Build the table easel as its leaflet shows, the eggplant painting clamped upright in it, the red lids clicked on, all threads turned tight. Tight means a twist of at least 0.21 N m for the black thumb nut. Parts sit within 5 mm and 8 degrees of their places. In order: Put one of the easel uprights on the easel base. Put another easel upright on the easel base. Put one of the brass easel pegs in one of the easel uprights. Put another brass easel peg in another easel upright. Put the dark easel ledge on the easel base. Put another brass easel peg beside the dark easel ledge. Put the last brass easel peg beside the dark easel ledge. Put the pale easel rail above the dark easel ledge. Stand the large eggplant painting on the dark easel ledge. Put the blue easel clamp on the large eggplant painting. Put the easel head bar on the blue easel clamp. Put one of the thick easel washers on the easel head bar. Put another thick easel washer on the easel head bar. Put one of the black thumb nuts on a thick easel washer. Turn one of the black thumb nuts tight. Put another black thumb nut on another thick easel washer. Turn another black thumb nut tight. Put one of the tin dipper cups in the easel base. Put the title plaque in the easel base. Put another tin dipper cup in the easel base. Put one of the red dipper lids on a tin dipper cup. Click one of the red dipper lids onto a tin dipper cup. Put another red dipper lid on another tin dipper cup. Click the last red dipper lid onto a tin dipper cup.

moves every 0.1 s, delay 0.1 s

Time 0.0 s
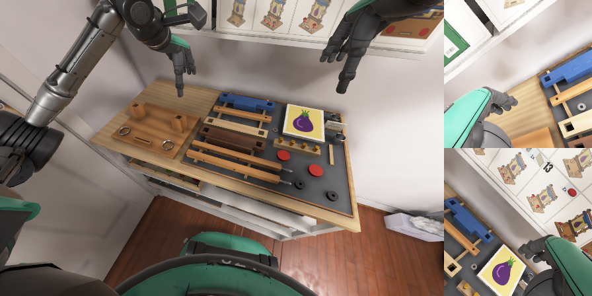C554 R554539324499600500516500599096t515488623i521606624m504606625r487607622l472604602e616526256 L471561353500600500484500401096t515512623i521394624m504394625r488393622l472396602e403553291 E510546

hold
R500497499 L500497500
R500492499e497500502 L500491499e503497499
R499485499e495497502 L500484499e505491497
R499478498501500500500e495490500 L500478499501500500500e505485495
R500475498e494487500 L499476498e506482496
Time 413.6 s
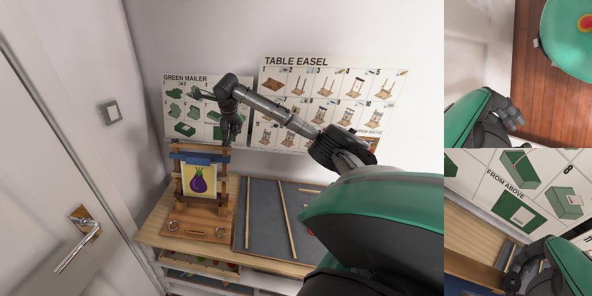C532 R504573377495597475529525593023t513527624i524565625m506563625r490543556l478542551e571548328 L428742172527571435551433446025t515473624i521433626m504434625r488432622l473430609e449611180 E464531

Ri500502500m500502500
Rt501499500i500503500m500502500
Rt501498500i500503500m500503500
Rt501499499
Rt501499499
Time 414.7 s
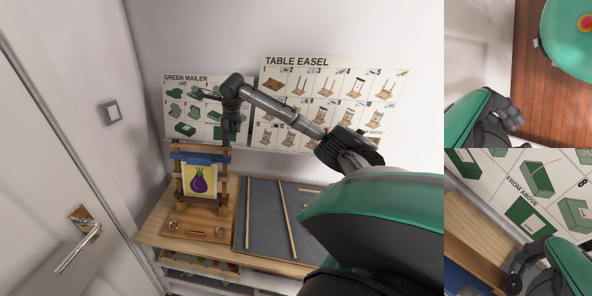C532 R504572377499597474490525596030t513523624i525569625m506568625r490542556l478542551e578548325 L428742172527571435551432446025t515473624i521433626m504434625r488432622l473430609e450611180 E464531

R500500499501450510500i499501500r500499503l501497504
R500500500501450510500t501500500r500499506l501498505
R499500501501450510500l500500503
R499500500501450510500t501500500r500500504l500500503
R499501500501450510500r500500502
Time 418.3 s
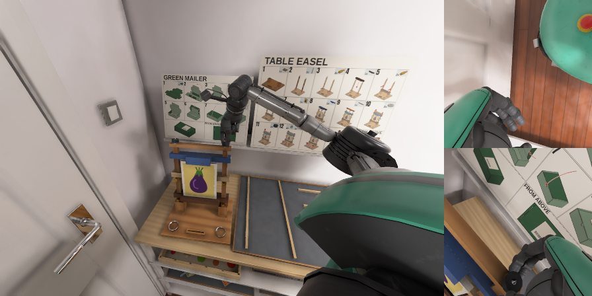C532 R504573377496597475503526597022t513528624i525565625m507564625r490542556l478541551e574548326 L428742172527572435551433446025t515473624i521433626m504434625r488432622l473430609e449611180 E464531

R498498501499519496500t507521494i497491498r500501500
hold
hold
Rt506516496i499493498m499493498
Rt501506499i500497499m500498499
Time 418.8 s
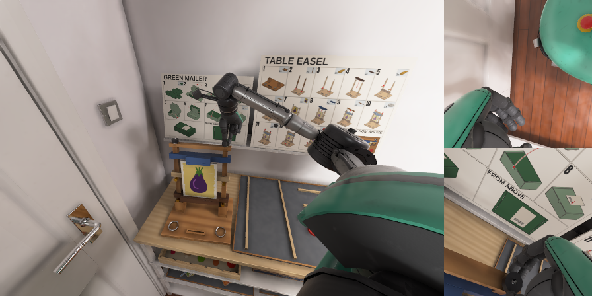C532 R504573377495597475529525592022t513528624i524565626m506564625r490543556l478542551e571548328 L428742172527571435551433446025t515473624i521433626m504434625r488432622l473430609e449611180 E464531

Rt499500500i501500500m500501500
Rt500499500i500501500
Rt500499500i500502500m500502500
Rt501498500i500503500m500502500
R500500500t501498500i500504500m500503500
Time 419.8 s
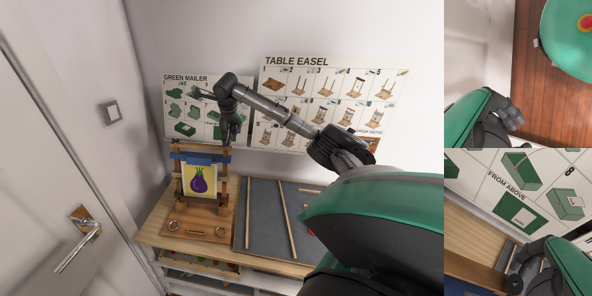C532 R504572377495597475528526592032t514523625i524570626m506569626r490542559l478541554e571548328 L428742172527571435551432446025t515473624i521433626m504434625r488432622l473430609e450611180 E464531

R500500500501461508500r500500502l500500503
R500500500501452509500r500500502l500500502
R500500500501450509500r500500502
R500500500501450510500t500501500
R500500500501450510500r500500502l501500501
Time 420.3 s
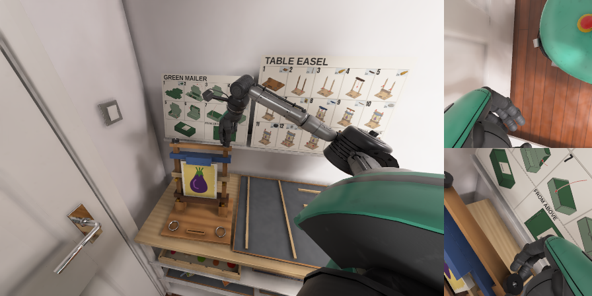C532 R504573377501597474454523586031t515523625i523569626m506569626r490541564l478539558e582547322 L428742172527571435551433446025t515473624i521433626m504434625r488432622l473430609e449611180 E464531

R500499501501450510500e500500500
R499499501501451510500
R499499500501451510500r500499501
R499500499501450510500
R500500500501450510500
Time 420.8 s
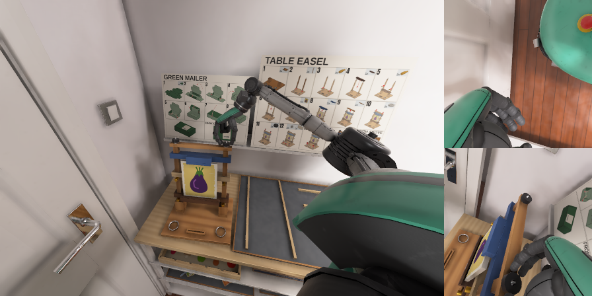C532 R504572377504598480401507514031t515524625i523569626m506569626r490541566l479539559e574550326 L428742172527571435551432446025t515473624i521433626m504434625r488432622l473430609e450611180 E464531

R500500500501454509500
R499500500501471505500
R500500499500489501500
R501499499500498500500
hold
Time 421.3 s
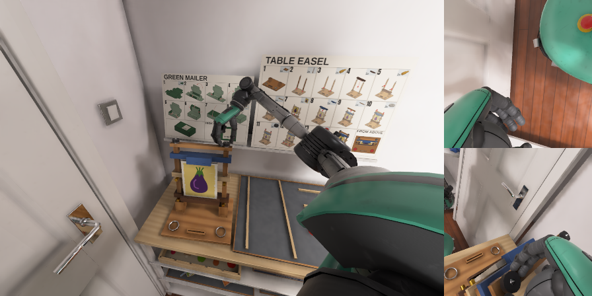C532 R504572377503599483408497461031t515524625i523569626m506569626r490540566l479539559e564551330 L428742172527571435551432446025t515473624i521433626m504434625r488432622l473430609e450611180 E464531

Rt500504500i500497500m500497500
Rt500506500i500495500m500495500
Rt500506500i500494500m500494500
Rt500501500i500499500m500494500
R500500500m500494499
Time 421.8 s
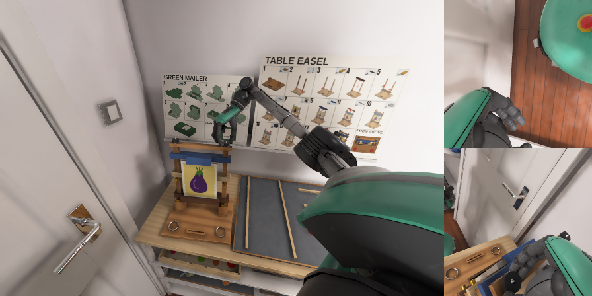C532 R504572377503599484408497461024t515527625i524566626m506564626r490540566l479539559e564551330 L428742172527571435551432446025t515473624i521433626m504434625r488432622l473430609e450611180 E464531

Rt500507498i500496499m500498499
Rt501515496i499492498m500496498r500500498l500500499
Rt501519495i499490497m500495497r500500497l500500497
R500500500500504499500m500494497r500500497
R501500500500521496500r500500497l501501497
R502500500500539493500t502517495r500500497
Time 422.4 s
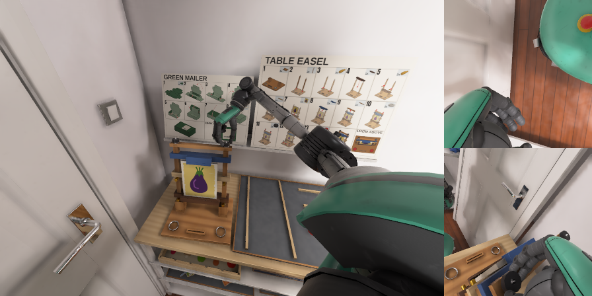C532 R504572377504599483406498467021t514528625i524565625m506562625r490540563l479539556e567551329 L428742172527571435551432446025t515473624i521433626m504434625r488432622l473430609e450611180 E464531

R502500500499548491500m499494498r500500497l501501498
R501500500499550491500t505519494i498490497m499492497r500500497l500500498e534489485
R500500500499550491500t505521494i498489497m499491497l500500498
R500500500499549491500t505522493i498488496r500501497l500500498
R499500500499549491500l500501498
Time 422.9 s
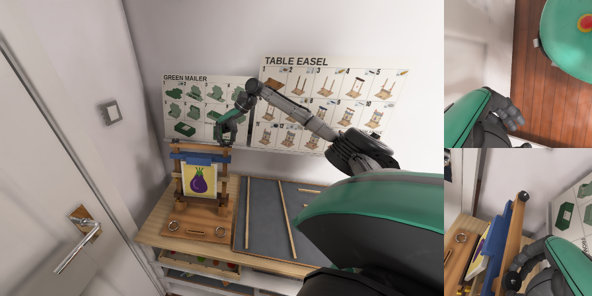C532 R504573377503597477416515552020t513529624i524565625m506562625r490540559l479540553e583547322 L428742172527571435551432446025t515473624i521433626m504434625r488432622l473430609e449611180 E464531

R499499500499550491500t505522493
R500499500499550491500t506522493i498488497r499501499
R499499500499550491500
R499499500499550490500
R499499500499547491500r500502499
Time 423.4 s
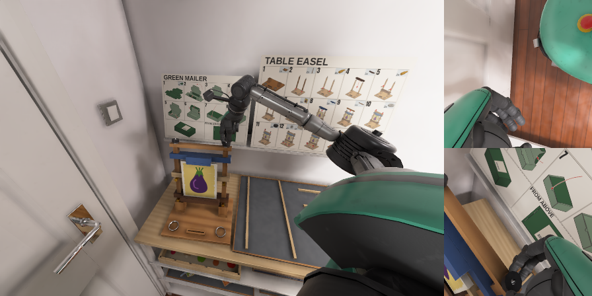C532 R504573377497597474493525597020t513529624i524565626m505562625r490541557l478541551e576548325 L428742172527571435551433446025t515473624i521433626m504434625r488432622l473430609e449611180 E464531

R499499500499530494500
hold
hold
hold
Rt504511497i499494498m500496498
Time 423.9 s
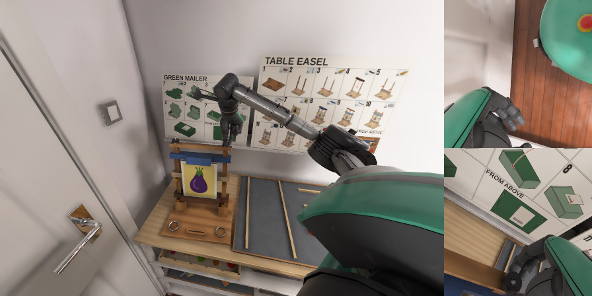C532 R504573376495597475529525592020t513529624i524565626m505562625r490543556l478541551e571549328 L428742172527571435551433446025t515473624i521433626m504434625r488432622l473430609e449611180 E464531

Rt499500500i500499500m500499500
Rt500499500i500501500m500501500
Rt500499500i500502500m500502500
Rt501499500i500503500m500503500
Rt501498500i500503500m500503500
Rt502497500i500503500m500506500r500498504l500499502
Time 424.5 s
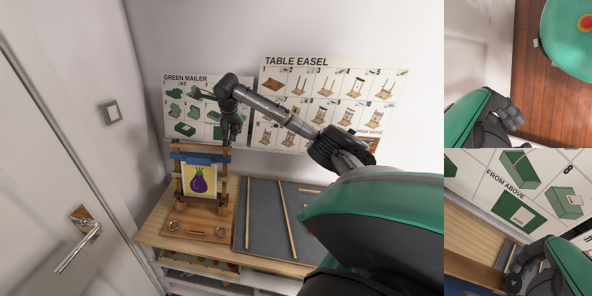C532 R504573376495597475529526592026t512525625i524568626m505565625r490543556l478541551e571549328 L428742172527571435551432446025t515473624i521433626m504434625r488432622l473430609e449611180 E464531

Rm501504500r500499503l500498505
Rt502500500r500498507
hold
R500500500500489502500r500500504l501500502
R499500500501469505500r500500502e521495491
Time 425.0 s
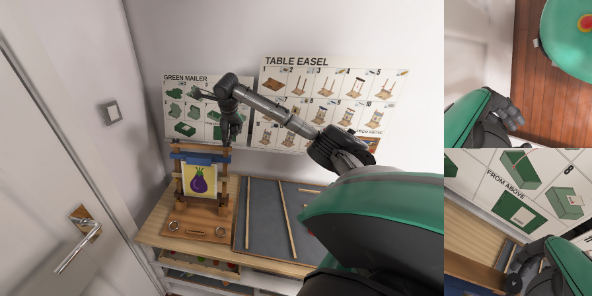C532 R504573376495597475527526593031t515524625i524570626m506569625r490541563l478539556e572548327 L428742172527571435551432446025t515473624i521433626m504434625r488432622l473430609e450611180 E464531

R500500500501455508500r500500502l500500502
R501500500501451510500l500500502
R500500500501451510500
R499499500501450510500r500500501
R499500500501450510500
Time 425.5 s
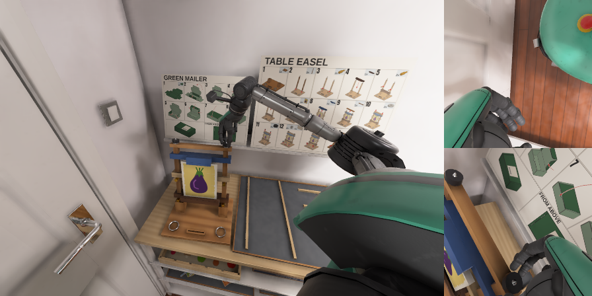C532 R504573377502597475446522581031t515524625i524570626m506569625r490541565l478539559e583547322 L428742172527572435551433446025t515473624i521433626m504434625r488432622l473430609e449611181 E464531

R500500500501450510500
R500500500501451510500
R500500500501451510500
R500500500501450509500
R499499500501450509500e461501517
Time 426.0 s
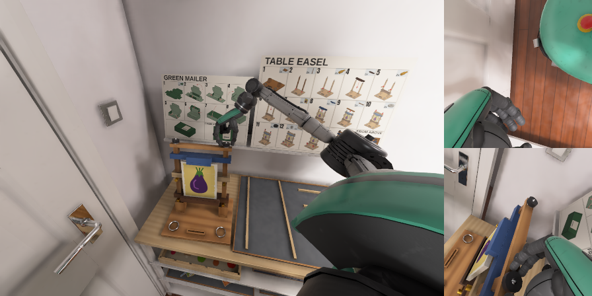C532 R504573377504598481400505505031t515524625i524570626m506569625r490541566l478539559e573551326 L428742172527571435551432446025t515473624i521433626m504434625r488432622l473430609e449611181 E464531

R499499500501461507500
R500499500501481503500
hold
R501500499500500500500
hold
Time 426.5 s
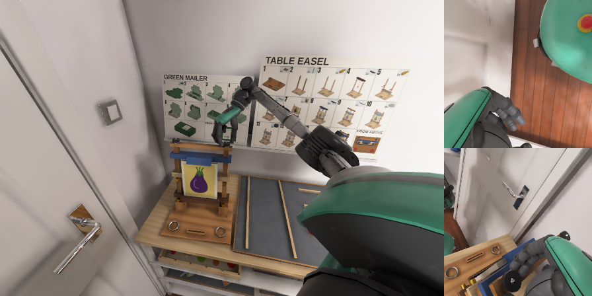C532 R504572377503599484408497461031t515524625i524570626m506569625r490541566l478539559e564550330 L428742172527571435551432446025t515473624i521433626m504434625r488432622l473430609e450611180 E464531

hold
Rt500506500i500493500m500495500
hold
Rt500506500i500493500m500495500
Rt500501499i499498499m500495500
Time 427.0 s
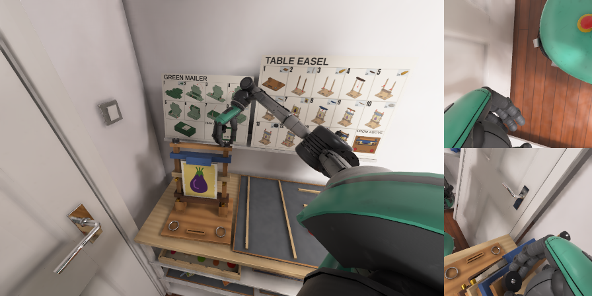C532 R504572377503599484408497461024t515527625i524566626m506565626r490541566l478539559e565550330 L428742172527571435551432446025t515473624i521433626m504434625r488432622l473430609e450611180 E464531

Rt500503499i499496499m500499500
Rt501511497i499492498m500497498r500500499
Rt502517496i499489498m500494497r500500497l501500497
Rt502517495i499489497
R500500500500509498500r500500497
R500501500499526495500i498489497r500500497l501500498
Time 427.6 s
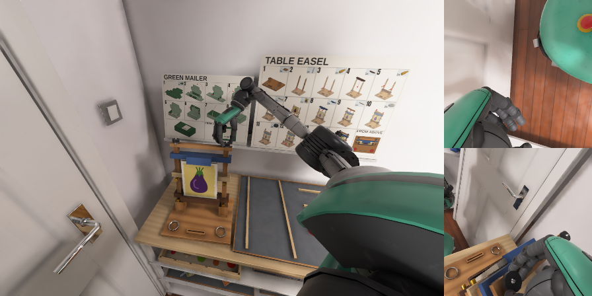C532 R504572377504599484406498466021t514528624i525564626m507563625r490541563l479539556e566551329 L428742172527571435551432446025t515473624i521433626m504434625r488432622l473430609e450611180 E464531

R501501500499538492500t502516496l501501498
R501500499499542492500t503517496m499494498r500500497l500500498
R500500499500533494500t504519494i497489496m499493497l500500498
R499500500500516498500t505521493i497488496m499492496r500501497l500500498
Rt505519494i498489496m500493497l500501498
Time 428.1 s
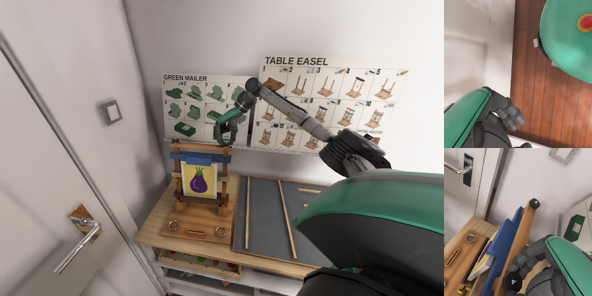C532 R504572377504598479403508523020t513528624i524564626m506563625r490541559l479540553e578550324 L428742172527571435551433446025t515473624i521433626m504434625r488432622l473430609e450611180 E464531

Rt505516495i499491497m500495498r500501498
Rt505518495i498490497m500494498r499501498l500501499
Rt502510498i499495499m500497499r500500499
Rt499500500i499500500m499500500r500500501l500499501
Rt500499500i500501500m500501500l500499501
Rt500499500i500502500m500502500r500500501
Rt500499500i500502500m500502500
Rt500498500i500503500m500503500
Rt501496500i500503500m500503500
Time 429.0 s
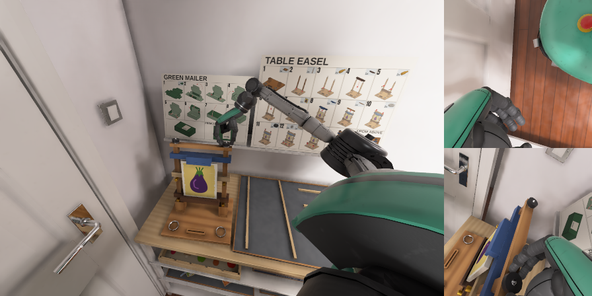C532 R504572377503598479403508523026t512525625i524567626m506565625r490541558l478540552e578550324 L428742172527571435551432446025t515473624i521433626m504434625r488432622l473430609e450611180 E464531

Rt501497500
Rt501499500i500502500r500500502l501500502
Rt501501499m500501500r500499504l500500502
R501500500500491501500t501502500l501499505
R501500500500474504500t501501500i500500499m501501500r500500504l500499504
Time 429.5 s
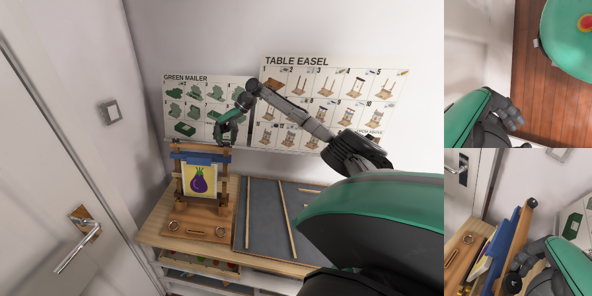C532 R504573377504598479403508521031t514523624i524570626m506568625r490541561l478540554e578550324 L428742172527571435551432446025t515473624i521433626m504434625r488432622l473430609e450611180 E464531

R500500500501462507500r500501503l500499504
R499500500501458508500t501500500r500500502l500500502e467499514
R499500500501467506500r500500502
R499499500500484503500
Rr500499501
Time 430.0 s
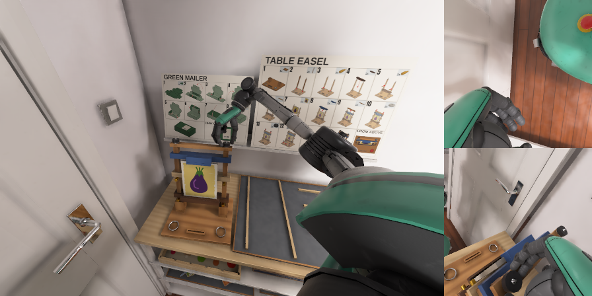C532 R504573377503599484408497462031t515524624i524570625m507569625r490541565l479539559e565550330 L428742171527571435551432446025t515473624i521433626m504434625r488432622l473430609e450611180 E464531

Rl500500501
hold
R500500500
Rt500503500i500498500m500498500
Rt500505500i500496500m500496500
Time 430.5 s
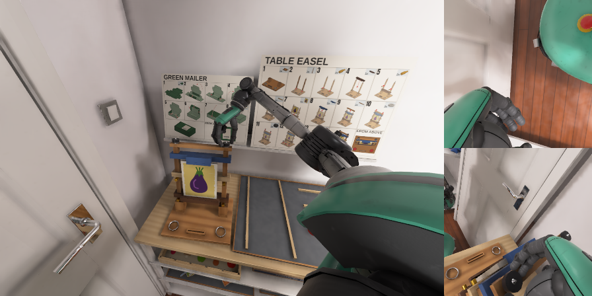C532 R504573377504599483408497461031t515524624i524570625m507569625r490540566l478539560e564550330 L428742172527571435551432446025t515473624i521433626m504434625r488432622l473430609e450611180 E464531

Rt500505500m500496500
Rt500499500i500496500m500496500
Ri499501500m500498500
Rt502517495i499494498m499494497r500500499l501500499
Rt504533488i498486496m499487494r500500497l501500497
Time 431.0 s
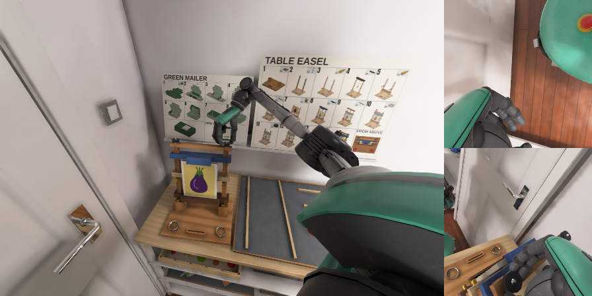C532 R504573377504599483408497461024t515527624i524566625m506564625r491540566l479539560e564550330 L428742172527571435551432446025t515473624i521433626m504434625r488432622l473430609e450611180 E464531

Rt505542480i497480493m499481491
Rt505539481i497480493r500500497l501500497
Rt506539481i497479492m499480491r500500497l501500497
R500499500500503499500
R500500500500518496500r500500497l500500498
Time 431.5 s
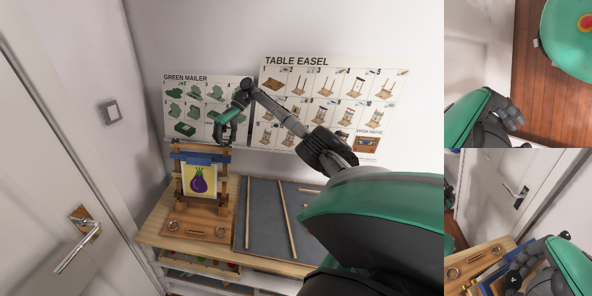C532 R504573377503599483407497463020t514530624i524565625m507564625r491540561l480539555e565550330 L428742172527571435551432446025t515473624i521433626m504434625r488432622l473430609e450611180 E464531

R500500500500535493500r499500497l500500498
R501499499500542492500
R500499499500544492500m498481491r500501498l500501498
R499499500500545492500
R499499500499542492500
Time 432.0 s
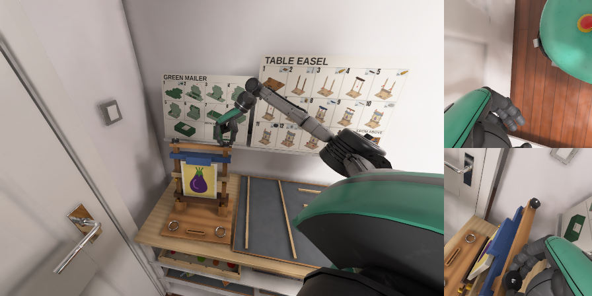C532 R504573377504598479407511535019t512530624i524565625m505563625r491540557l479540552e580549323 L428742172527571435551433446025t515473624i521433626m504434625r488432622l473430609e450611180 E464531

R499499500499526495500t509539481r499501499l500501499
hold
R498499501500502500500
Rt513539481r500502499l500501499
R499499500
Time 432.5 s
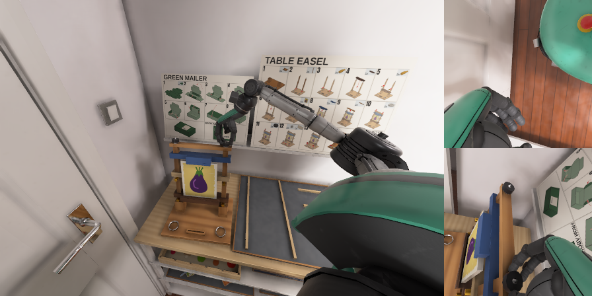C532 R504573376503597477418515556018t510530623i525564624m504562624r490541556l478541551e583548322 L428742172527571435551433446025t515473624i521433626m504434625r488432622l473430609e450611180 E464531

R499499500500502499500
R499499500500511498500
R499499501499521496500
R499499501499527495500t514539480i495480492
R499499500499528494500e498495502
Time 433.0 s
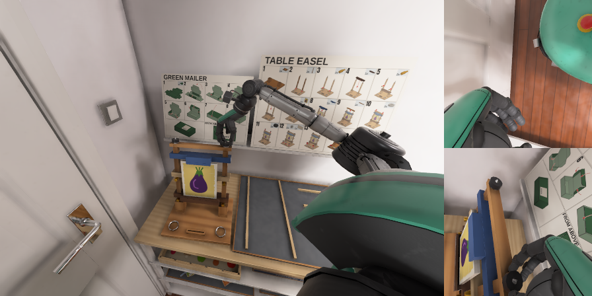C532 R504573376501597476436519574018t510530623i525564625m504562624r490543556l478542551e583547321 L428742172527571435551433446025t515473624i521433626m504434625r488432622l473430609e449611180 E464531

R499499501499528494500
R499498501500528495500
R499498501500529495500
R499498501499527495500t517539480i497479492
R499498501499517496500
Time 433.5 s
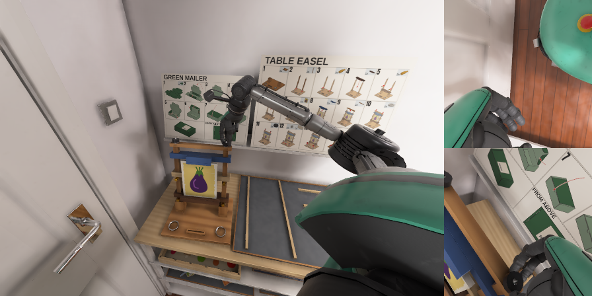C532 R504573376498597475482525595018t507531623i523564625m503562625r490543556l478542551e580546324 L428742172527571435551433446025t515473624i521433626m504434625r488432622l473430609e450611180 E464531

hold
Rt519540480i497479492
hold
Rt516531488i497484494m501486493
Rt506511497i498495498m501495498
Rt500499500i499501500m500501500
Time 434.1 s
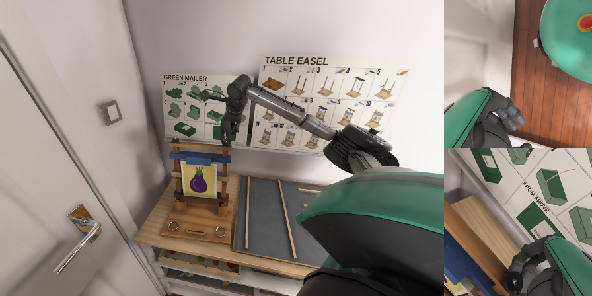C532 R504573376498597475487525596019t508530623i525564625m504563625r490543556l478542551e579547324 L428742172527571435551432446025t515473624i521433626m504434625r488432622l473430609e450611180 E464531

Rt500499500i499502500m500501500
R500499501t501499500i499503500m499501500
Rt501499500i499503500m499502500
Rt502496500i500505500m500505500r500499502l500499501
Rt506496500m502504500r500497503
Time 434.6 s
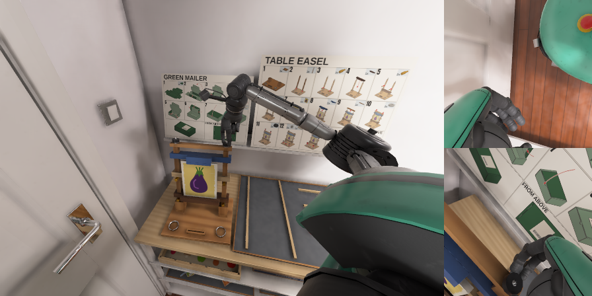C532 R504572376498597474487525596028t507525624i524568625m503566625r490542556l478542551e579547324 L428742172527571435551432446025t515473624i521433626m504434625r488432622l473430609e450611180 E464531

R500500500500497500500t508497500i500502500r500498506l500499504
R500501500500477504500t506500500i500499500m502501500r500499504l501499503
R500501501500459508500t503501501i500499501r500500503l501499506
R501500501501468506500m501501500r500500502
Rr500500502l500499504
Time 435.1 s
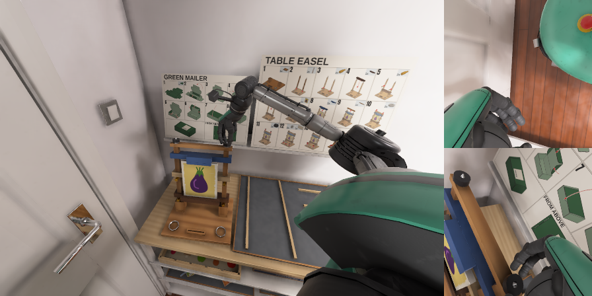C532 R504573377501597475449522583032t515523624i524570626m506569625r490540562l479540557e582546322 L428742172527571435551432446025t515473624i521433626m504434625r488432622l473430609e450611180 E464531

R500499500500498501500t500502500r500500502l500500502
Rt500501500r500500502
Rr500500502
Rr500500502
hold
Rt500502499
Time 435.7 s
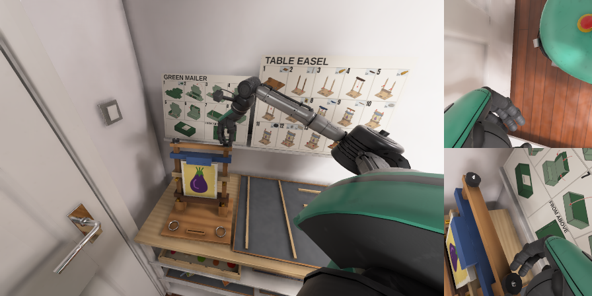C532 R504572377501597475447522582031t515524624i524570626m506570625r490540566l478539559e583546322 L428742172527571435551432446025t515473624i521433626m504434625r488432622l473430609e450611180 E464531

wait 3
Rt501500500i500496500m500498500
Rt500499500i500494500m500496500
Ri500494499m500496500
Ri500494499m500495500
Ri500495500m500495500
Ri500501500m500495500
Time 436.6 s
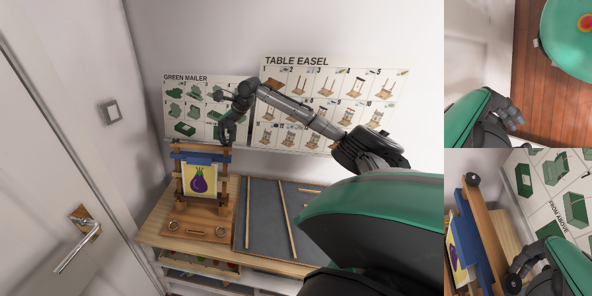C532 R504572377501597475447522582026t515522624i524563625m506564625r490540566l478539559e583546322 L428742172527571435551432446025t515473624i521433626m504434625r488432622l473430609e450611180 E464531

Rm500495500
Rt500501500i499498500m501500500
Rt501516497i498490498m500494497r500500499l500500499
Rt502526493i498486496m499489495r500500497l501500497
Rt502522494i498488496m499490495
